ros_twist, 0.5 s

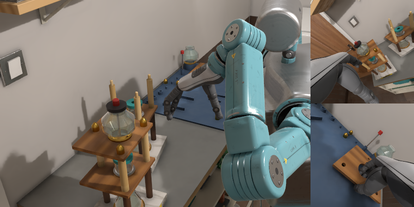R 297 -742 34, 0 0 -100, 93 -36 0, 25, tips 15 26 125, 24 66 126, 6 67 125. L 341 269 401, 0 0 -100, -100 0 0, 96, tips 15 12 123, 21 -106 124, 4 -106 125. Base. Camera 280 1045 878, 17 -85 -50, -98 -17 -6

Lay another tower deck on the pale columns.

right_twist: {linear: {x: -0.018, y: 0.024, z: 0.154}, angular: {x: 0.00, y: 0.00, z: 0.00}}
right_gripper: {position: 0.011}
right_thumb: {thumb_x: 0.000, thumb_y: 0.000, thumb_z: 0.000}
right_index: {index_x: 0.000, index_y: 0.000, index_z: 0.000}
right_middle: {middle_x: 0.000, middle_y: 0.000, middle_z: 0.000}
left_twist: {linear: {x: 0.000, y: 0.000, z: 0.000}, angular: {x: 0.00, y: 0.00, z: 0.00}}
left_gripper: {position: 0.096}
left_thumb: {thumb_x: 0.000, thumb_y: 0.000, thumb_z: 0.000}
left_index: {index_x: 0.000, index_y: 0.000, index_z: 0.000}
left_middle: {middle_x: 0.000, middle_y: 0.000, middle_z: 0.000}
cmd_vel: {linear: {x: 0.000, y: 0.000}, angular: {z: 0.000}}
